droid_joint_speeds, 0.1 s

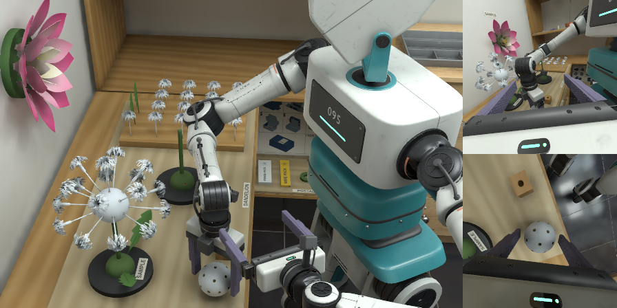R joints 61 17 -80 96 62 -94 45, 407 -25 823, 0 0 -100, -51 86 0, 102. L joints 51 72 -66 119 156 -45 90, 360 79 1064, -1 -98 -17, -100 1 0, 128. Torso joints 391. Base. Camera 781 881 1924, -33 -73 -60, -91 41 1

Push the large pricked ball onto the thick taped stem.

[-0.02, 0.02, -0.01, 0.00, -0.01, 0.02, -0.02, 0.20, 0.00, 0.00, 0.00, 0.00, 0.00, 0.00, 0.00, 0.00, 0.000, 0.000, 0.000, 0.00]
